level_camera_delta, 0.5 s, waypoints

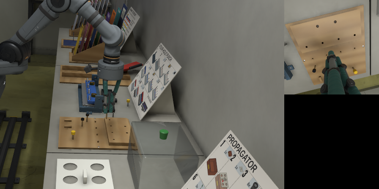R -66 643 1497, 1 100 0, 63 -1 -78, 13. Base. Camera 742, 4 35 93, 99 -12 0

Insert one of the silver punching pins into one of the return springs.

R435467684500499500495
